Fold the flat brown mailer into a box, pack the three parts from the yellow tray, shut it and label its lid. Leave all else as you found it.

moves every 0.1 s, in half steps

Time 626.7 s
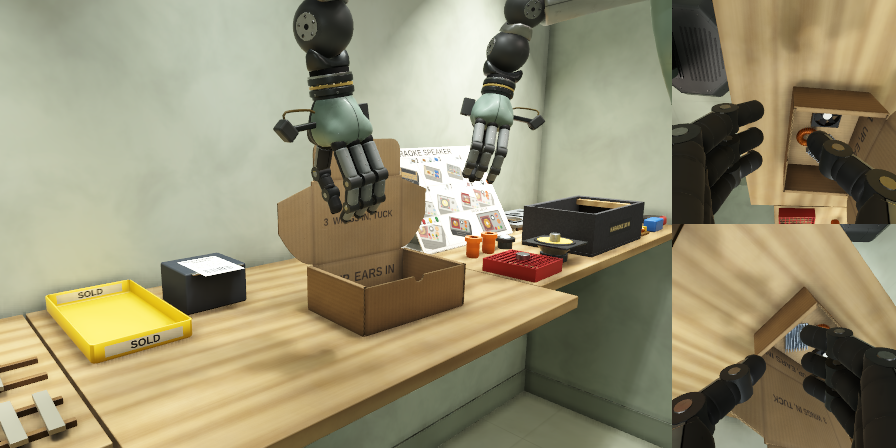C511 R563522495476596485502485401027t500476645i523521646m500521646r477522647e653432488 L500527428515599509439502579034t500527645i523476647m500476647r477476647e470436353

R437480547509442513500 L411460565508496490500t500496499i500503499m500503499r500503499
R435484557509442513500 L419464580509494489500t500491497i500506498m500505498r500505498
R438488557508444515500 L427472589509494486500t500498499i500502499m500501499r500501499e516500556
R448498550506452513500 L435482595511494485500i500499500m500499500r500499500e522504572
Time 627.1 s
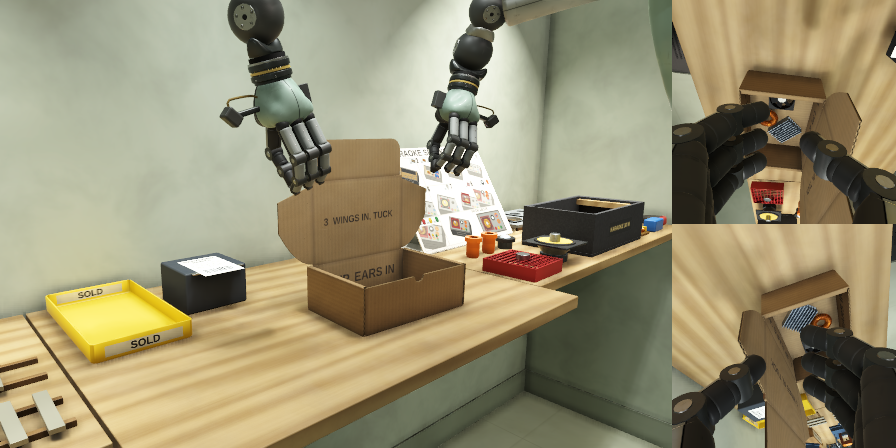C511 R549520507474594480544493410027t500476645i523521646m500521646r477522647e637431487 L483521447524596515436504577025t500522644i523480646m500479646r477479646e472435359

R458506543507462510500 L442492591510494488500t500502501i500498501
R473516530505478506500 L460514563507496493500m500499501r500499501
R487524515 L479530533
R496518504 L492524510
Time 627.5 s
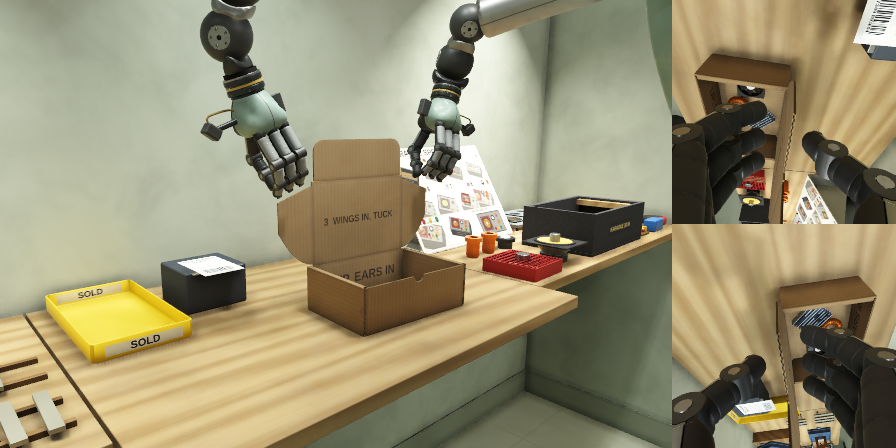C511 R544524513474594478556496417027t500476645i523521646m500521646r477522647e626433486 L475525459529594519435504576028t500524645i523478647m500478647r477478647e476439372

hold
hold
L503498497
hold
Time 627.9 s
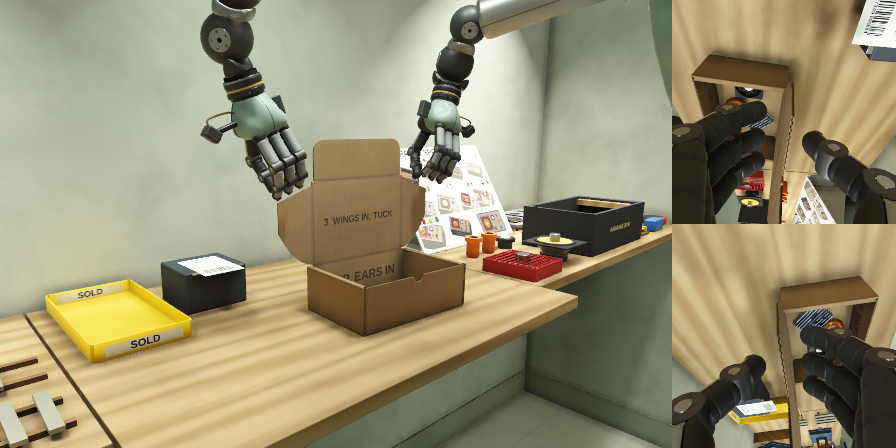C511 R544524513473594479556497417027t500476645i523521646m500521646r477522647e626434486 L475525459528594520435504576028t500524645i523478647m500478647r477478647e476439372

hold
L501500499
L501500499
hold
hold
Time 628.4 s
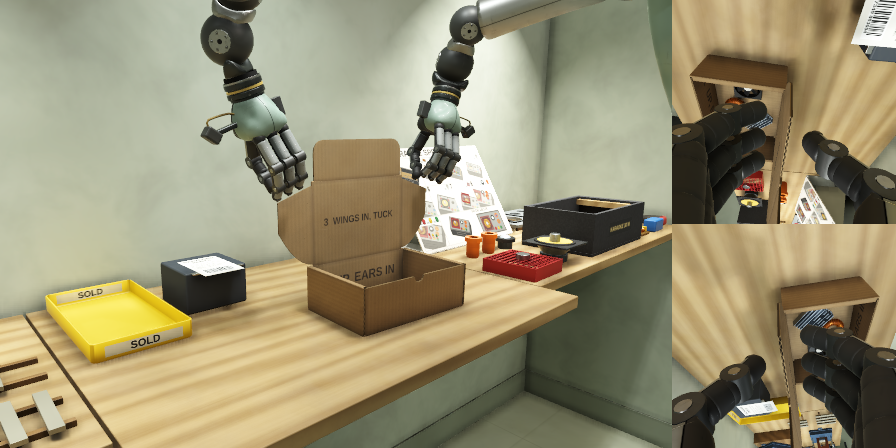C511 R544524513473594479556497417027t500476645i523521646m500521646r477522647e626434486 L475525459528594520435504576028t500524645i523478647m500478647r477478647e476439372

R496518493499504499500 L508520503500496500500
R489540488499508499500 L514540509499494499500
R486550488 L516548512
R489544488 L515544511500498500500
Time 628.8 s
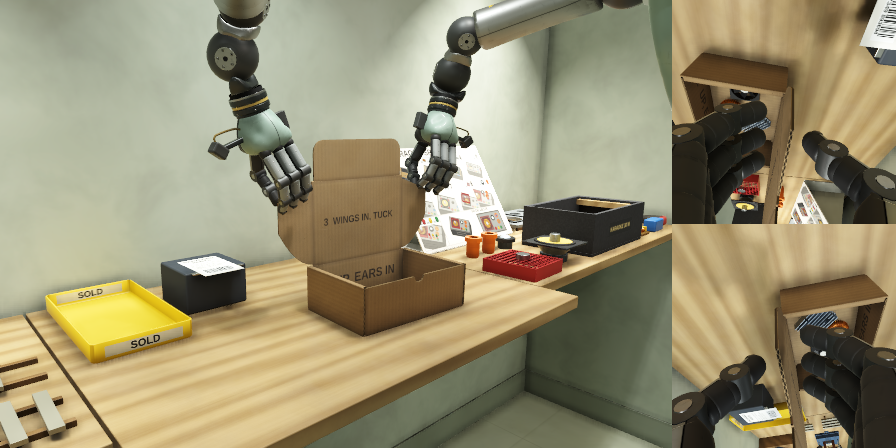C511 R542531512474594479553496415027t500476645i523521646m500521646r477522647e624438487 L477532461528594520433505574028t500524645i523478647m500478647r477478647e476444375

R495526491499500501500 L511526503
L506506497
R502498496500500500500
hold
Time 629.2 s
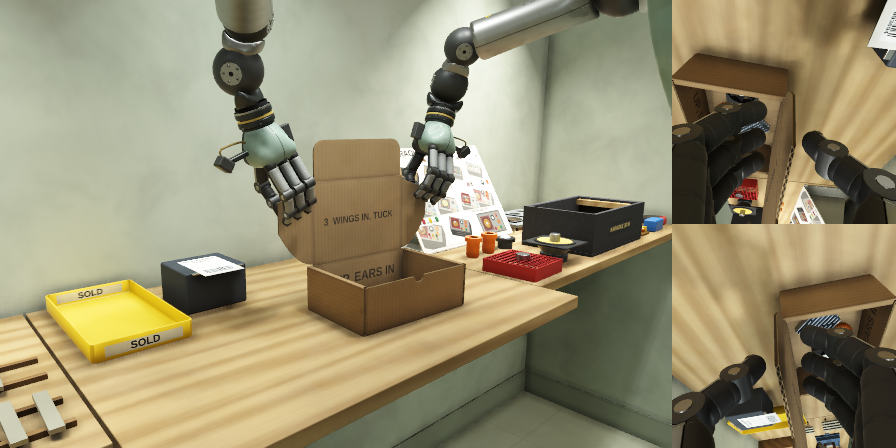C511 R541535511473594478553495415027t500476645i523521646m500521646r477522647e623440487 L478536462528594520433505574028t500524645i523478647m500478647r477478647e476446375

hold
hold
hold
R505496490494530497500t500503500i500497500m500497500r500496500 L507498493493470495500t500497500i500504500m500504500r500504500
